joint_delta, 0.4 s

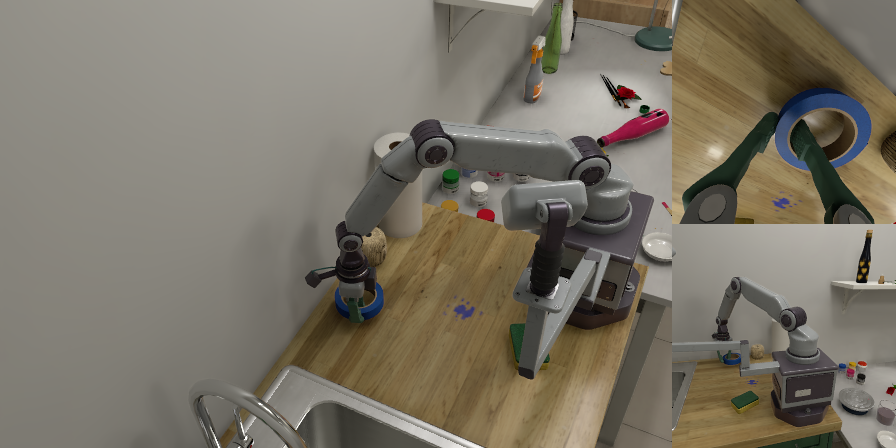R joints -37 67 79 1 34 16, 390 295 42, -1 0 -100, 34 -94 -1, 17. Camera -100 1068 1128, 41 -61 -67, -87 -49 -9

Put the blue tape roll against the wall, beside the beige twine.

R520531446498519466483
